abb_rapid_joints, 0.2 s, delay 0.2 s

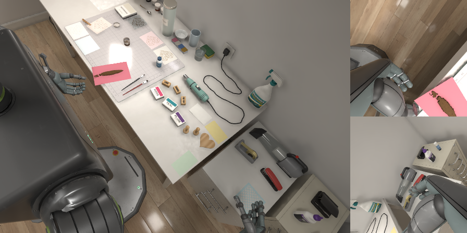R joints -25 62 107 -94 11 -105, 492 -541 960, 64 75 -20, 63 -65 -43, 114, tips 18 -13 147, 25 124 148, 5 125 149, -15 125 145, -33 123 122. L joints -49 42 124 -136 37 -17, 241 457 799, 89 -31 -34, 32 -12 94, 40, tips 18 -27 148, 25 -85 149, 5 -85 149, -15 -85 145, -33 -88 130. Torso joints 807. Camera 172 -311 1752, 35 27 -90, 78 -61 12
T_ROB_R: MoveAbsJ [-24.7,62.2,106.5,-94.0,10.6,-105.0], vmax, fine, tool0;
T_ROB_R: g_MoveTo 114.2;
T_ROB_R: Set_thumb [17.7,-12.6,147.0];
T_ROB_R: Set_index [25.1,124.1,148.4];
T_ROB_R: Set_middle [4.7,124.6,149.1];
T_ROB_R: Set_ring [-14.9,125.1,144.7];
T_ROB_R: Set_little [-33.4,122.9,122.4];
T_ROB_L: MoveAbsJ [-48.8,42.2,123.7,-135.7,37.2,-16.8], vmax, fine, tool0;
T_ROB_L: g_MoveTo 40.0;
T_ROB_L: Set_thumb [18.0,-26.9,148.2];
T_ROB_L: Set_index [24.9,-84.7,149.2];
T_ROB_L: Set_middle [4.8,-84.7,149.0];
T_ROB_L: Set_ring [-14.7,-85.4,144.6];
T_ROB_L: Set_little [-32.7,-87.8,130.1];
Set_torso [806.9];

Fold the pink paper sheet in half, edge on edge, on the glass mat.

T_ROB_L: MoveAbsJ [-46.1,39.8,121.2,-135.3,38.8,-19.2], vmax, fine, tool0;
T_ROB_L: g_MoveTo 40.2;
T_ROB_L: Set_thumb [18.1,-26.6,148.2];
T_ROB_L: Set_index [24.8,-83.9,149.3];
T_ROB_L: Set_ring [-14.8,-85.5,144.7];
T_ROB_L: Set_little [-32.7,-87.7,130.1];
